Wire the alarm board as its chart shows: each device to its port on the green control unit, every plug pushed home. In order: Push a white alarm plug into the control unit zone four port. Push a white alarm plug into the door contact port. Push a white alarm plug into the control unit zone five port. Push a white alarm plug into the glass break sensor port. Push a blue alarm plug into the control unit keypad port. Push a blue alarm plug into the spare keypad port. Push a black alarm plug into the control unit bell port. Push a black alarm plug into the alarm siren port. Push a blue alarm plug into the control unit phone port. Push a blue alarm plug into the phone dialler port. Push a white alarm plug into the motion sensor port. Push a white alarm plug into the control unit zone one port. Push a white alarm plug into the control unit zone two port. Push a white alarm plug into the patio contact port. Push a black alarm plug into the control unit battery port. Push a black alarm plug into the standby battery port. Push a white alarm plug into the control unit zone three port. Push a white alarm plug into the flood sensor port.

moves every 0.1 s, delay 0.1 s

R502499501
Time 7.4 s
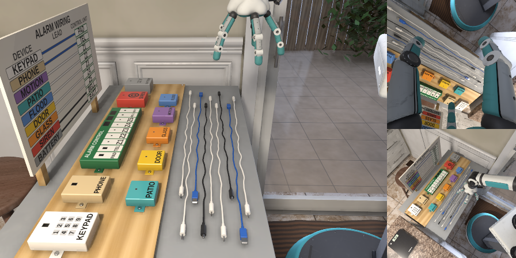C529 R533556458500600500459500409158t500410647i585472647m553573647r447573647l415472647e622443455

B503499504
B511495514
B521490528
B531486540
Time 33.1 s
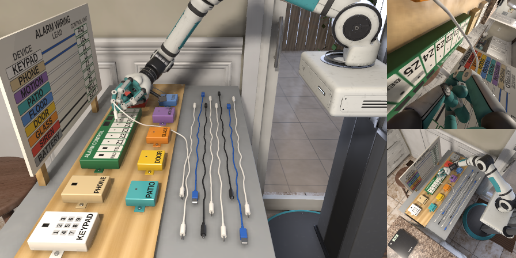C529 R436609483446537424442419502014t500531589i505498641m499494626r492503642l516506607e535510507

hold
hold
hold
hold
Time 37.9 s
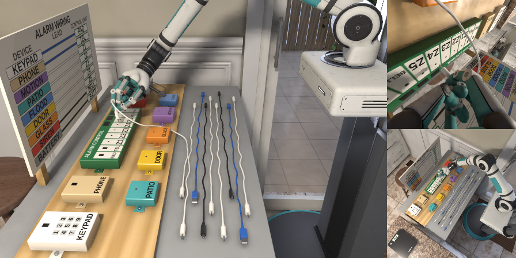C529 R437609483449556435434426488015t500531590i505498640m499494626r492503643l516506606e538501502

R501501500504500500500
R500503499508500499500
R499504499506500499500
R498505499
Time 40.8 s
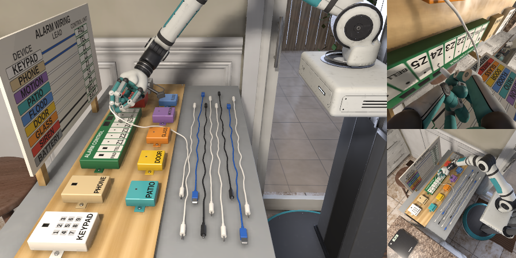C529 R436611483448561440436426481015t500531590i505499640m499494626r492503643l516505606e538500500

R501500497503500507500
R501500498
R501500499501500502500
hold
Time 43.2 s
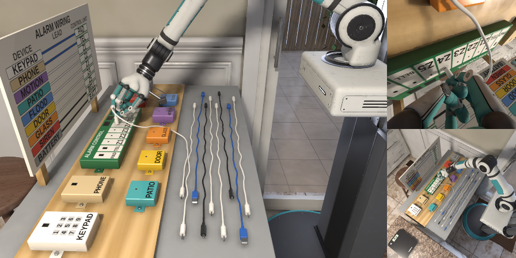C529 R437615483445572459432432472016t500531589i506502640m499494626r492506644l516506606e539496494

R502511500
R502512499
hold
R502510498
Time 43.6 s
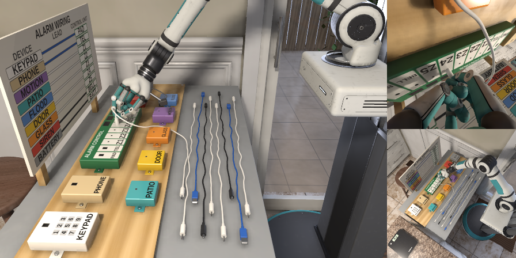C529 R437616484444572459433431472016t500531590i506503640m499494626r493507644l516506606e539496495

R501507497
R500502497
R500499497
R500497497m491493486
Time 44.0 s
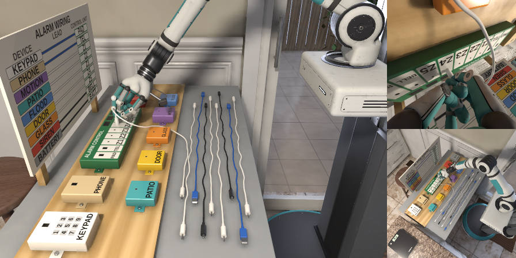C529 R437616483444572459432432472016t500531589i505502640m499494626r492507644l516506606e539496494

R500497498
hold
hold
R501499500i509497506r495507500
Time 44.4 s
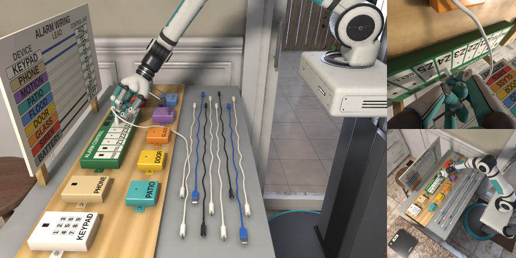C529 R437615483445573459432433472016t500531590i504499640m499494626r491503643l516505606e539495494

Rm491493486
Ri509497506l504501488
Ri506497504r497506502
Ri502499502r502503503l504501488
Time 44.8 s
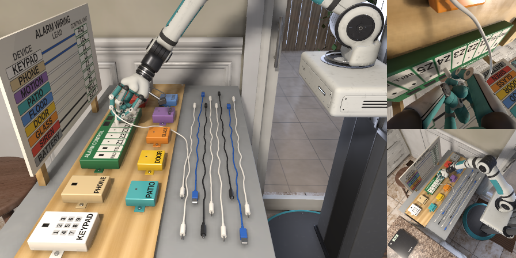C529 R437615483445573459432433472020t500531589i513496646m499494626r487510643l516505606e539495494

Rr505500502
hold
Rr503499501
hold
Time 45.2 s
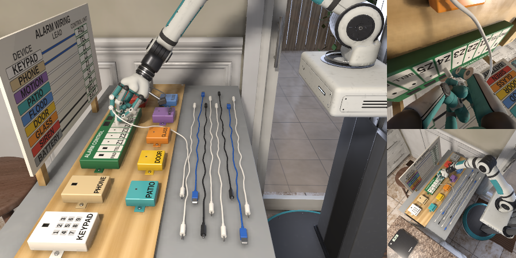C529 R437615483445573459432433472019t500531590i514496647m499494626r490512646l516505606e539495494

Rr503500502
Rr504500501
Rr504499501
R503498501r503498499
R510491504499502499500m491493486r502497497
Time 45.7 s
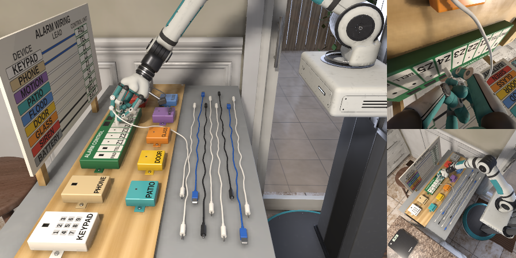C529 R437615483445573459432433472019t500531589i514496647m499494626r493512648l516505606e539495494

R518482504498504498500r499499498
R523469495491512493500r497500499
R523460484483520488500r499500499
R522463476479522486500
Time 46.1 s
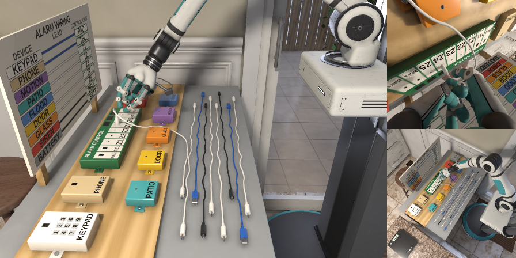C529 R444605482445573459424436489019t500531590i514496647m499494626r491511647l517505606e545487493

R521471474478522484500r501500500
R521480473479521482500
R521487473480521482500
R521493473480521481500
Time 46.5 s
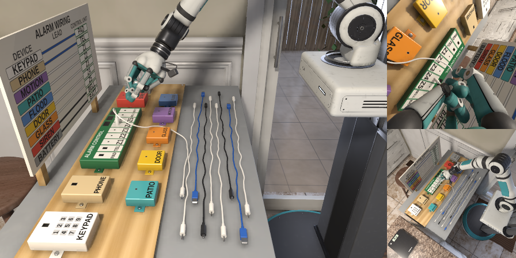C529 R454594470449572454414461534019t500531589i514496647m499494626r491512647l516505606e555476488

R521496473481521480500
R521498474481521479500
R521499474482521479500
R520499475483521478500
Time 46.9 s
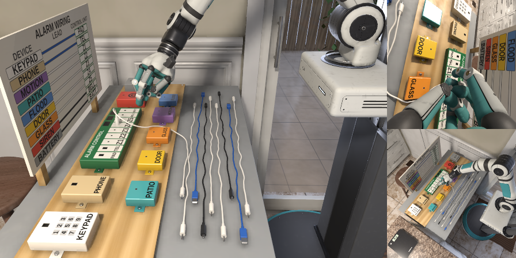C529 R463593458455573449425500567019t500531590i514496647m499493626r491512647l517505606e560472484

R520499475483521478500
R520500475484521478500
R521501475485521477500
R521504474486521476500
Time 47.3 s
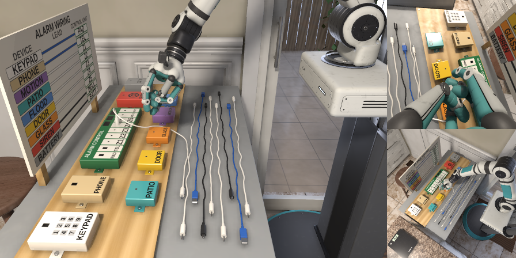C529 R473593445464575444462543582019t500531589i514496647m499493626r492512647l516505606e563470479

R520508475487520475500
R519513476488520475500
R518517478490521474500
R517522480491521473500
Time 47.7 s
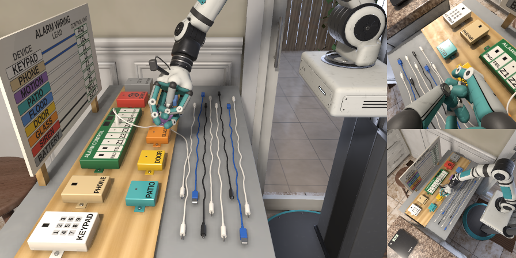C529 R480598435473576441503562578019t500531589i514496647m499493626r492512647l517505606e562471476

R515526481492520474500
R516532481494520473500
R516535480495519474500
R514532482497512481500
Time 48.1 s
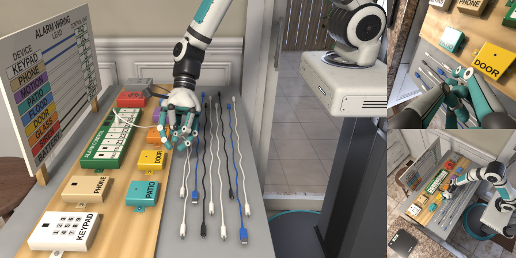C529 R487611426487578439551558563019t500531590i514496647m499493626r492512647l517505606e554477472

R512526486499504489500
R508516492500501495500
R505507497500500498500
hold
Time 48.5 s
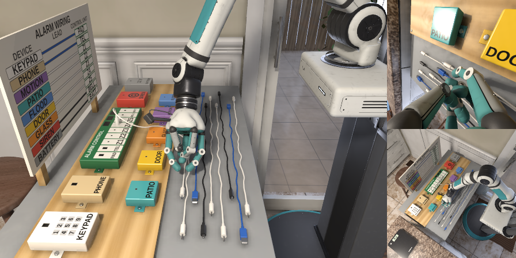C529 R492622420495579439564550558019t500531589i514496647m499493626r492512647l517505606e547484467

hold
hold
hold
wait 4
R501501498500503500500
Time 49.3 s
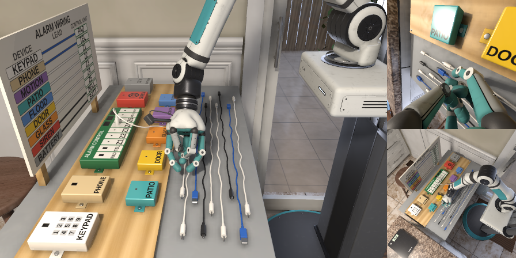C529 R492622420495579439564550558019t500531589i514496647m499493626r492512647l517505606e547485467

R501504495499507500500
R502507492499511500500
R503509490500514500500
R503508491501513501500
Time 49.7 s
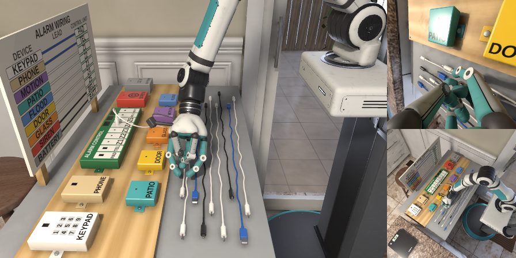C529 R492624417487578439571550549019t500531590i514496647m499493626r492512647l517505606e547485465

R502507493501509501500
R500506497500505500500
R498506499
R494503501
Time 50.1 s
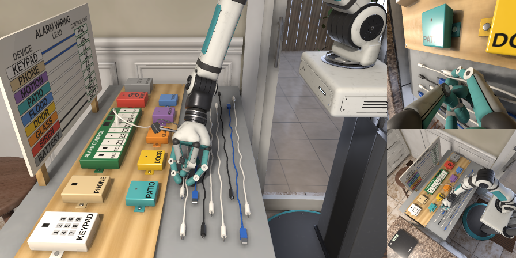C529 R492628414480579442576550541019t500531589i514496647m499493626r492512647l517505606e547486462

R491501502
R491501503
R494502503
R499501503500498500500
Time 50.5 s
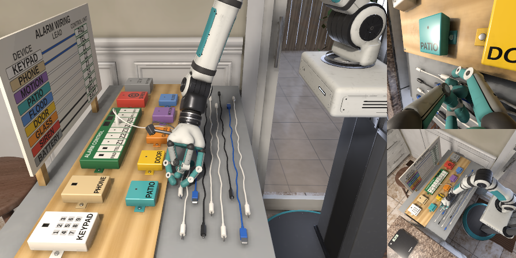C529 R488629415480579442576550541019t500531590i514496647m499493626r491511647l517505606e544489462

R503500503500496500500
R504500501i500500499
R503499499500498500500
R505500499500494500500
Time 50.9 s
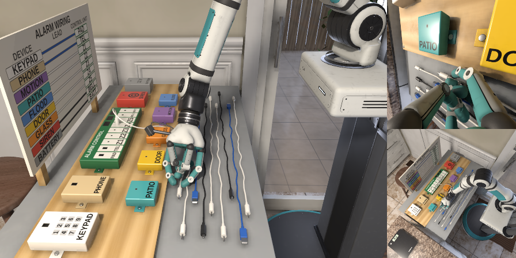C529 R489630415483579441574550545019t500531589i513496646m499493626r491512647l517505606e544489462

R506501500500490500500
R504501501500492500500i500500501
hold
hold
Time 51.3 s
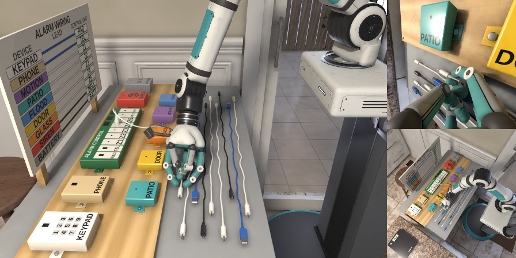C529 R490630415489579440569550552018t500532589i513495646m499493626r492509646l517505606e543490463

Ri501501501
Ri502501501
Ri503502501
R501501500i504502500
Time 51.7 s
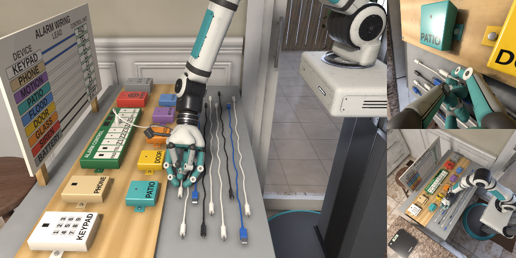C529 R490630415489579440569550552018t500531590i513495647m499493626r492509646l517505606e543490463

Ri505503500
Ri506503501
hold
Ri505503502
Ri505503503
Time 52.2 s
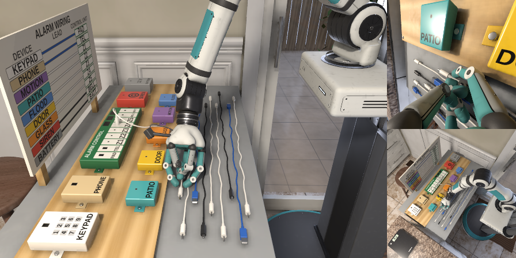C529 R490630414489579439569550552018t500532589i514496646m499493626r492509646l517505606e543490463

R501499501500503501500i503503503
R500497501500507501500i502504502
R498496501500510500500i503503503
R496497501500511500500i503501502
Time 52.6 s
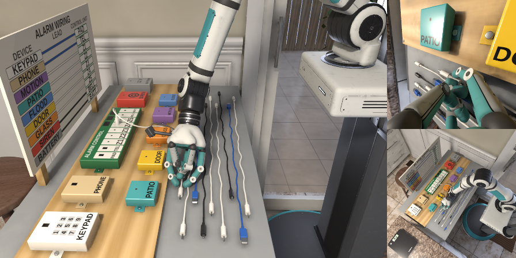C529 R489630415483579441574550546018t500531590i514499648m499493626r492511646l517505606e544489462

R497500502500509500500i502497501
R499503501i502494499
R502504500500496500500i505492500
R505502499500486500500i506493500
